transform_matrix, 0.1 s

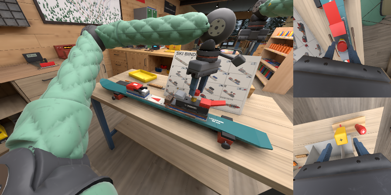R 972 -90 1115, -1 0 -100, 5 -100 0, 68. L 538 67 1024, -1 -1 -100, -87 48 1, 39. Base. Camera 138 49 1222, 70 45 -55, 54 -84 0
right matrix: 0.999 0.054 -0.007 0.972 0.054 -0.999 -0.001 -0.090 -0.007 0.000 -1.000 1.115; gripper: 0.068
left matrix: -0.485 -0.875 -0.009 0.538 -0.875 0.485 -0.005 0.067 0.009 0.005 -1.000 1.024; gripper: 0.039
base: 0.000 0.000 0.000

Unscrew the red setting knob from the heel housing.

right matrix: 0.999 0.054 -0.007 0.972 0.054 -0.999 -0.001 -0.090 -0.007 0.001 -1.000 1.116
left matrix: -0.814 -0.581 -0.003 0.537 -0.581 0.814 0.001 0.066 0.002 0.003 -1.000 1.024
